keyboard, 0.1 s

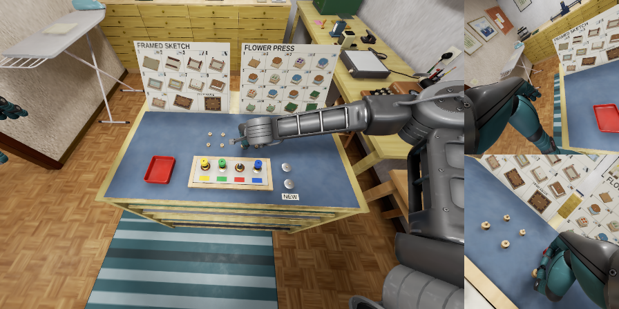R 48 537 394, 0 100 0, -16 0 99, 1, tips 18 34 106, 19 56 108, 6 44 65, -10 42 58. L -412 218 185, 0 100 0, 41 0 -91, 96, tips 15 12 123, 21 -106 124, 4 -106 125, -13 -107 122. Base. Head -24 58. Camera 1431, 0 85 53, 100 0 0

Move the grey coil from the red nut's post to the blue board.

R> f1 x1
